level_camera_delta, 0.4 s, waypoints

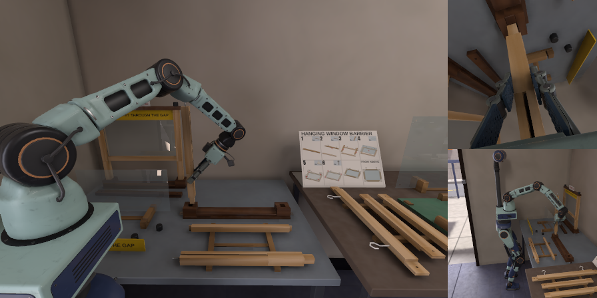R -139 395 847, -66 75 1, -2 0 -100, 29. Base. Camera 582, 0 30 95, 100 1 0

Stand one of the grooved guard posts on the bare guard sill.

R498502500500500500471 B500500500
